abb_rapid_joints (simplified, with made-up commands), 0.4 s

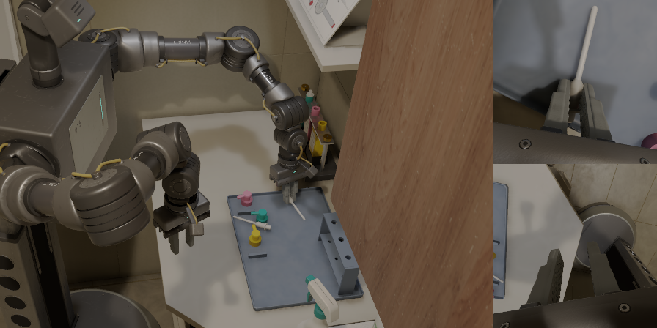R joints 127 32 -109 132 -70 24 52, 401 -204 275, 0 0 -100, -68 -73 0, 28. L joints 87 30 -111 77 -57 2 88, 613 247 20, 11 -14 -98, -78 -62 0, 13. Torso joints 775. Base. Camera 619 -1077 1327, -8 74 -67, 99 16 6
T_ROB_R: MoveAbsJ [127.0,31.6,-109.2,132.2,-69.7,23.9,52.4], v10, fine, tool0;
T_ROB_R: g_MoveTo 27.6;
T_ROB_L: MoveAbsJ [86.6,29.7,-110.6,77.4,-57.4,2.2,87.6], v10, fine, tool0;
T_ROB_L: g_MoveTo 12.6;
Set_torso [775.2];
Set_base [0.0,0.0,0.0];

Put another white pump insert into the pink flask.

T_ROB_R: MoveAbsJ [127.0,31.7,-109.2,132.2,-69.7,23.9,52.3], v10, fine, tool0;
T_ROB_L: MoveAbsJ [86.6,26.9,-110.3,74.2,-58.1,3.3,87.6], v50, fine, tool0;
T_ROB_L: g_MoveTo 8.1;
Set_base [-0.1,0.0,0.0];
